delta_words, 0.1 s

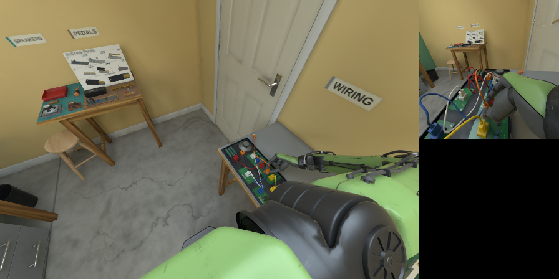R 311 660 330, -57 78 -26, -44 -2 90, 2, tips 15 36 124, 20 60 126, 7 45 63, -10 44 56. Base. Head -29 52. Camera 710, 0 78 62, 100 0 0

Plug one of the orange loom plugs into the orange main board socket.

R left 2 down 2 tipaway 0 close 2t503526489i501473487m500500500r500500500
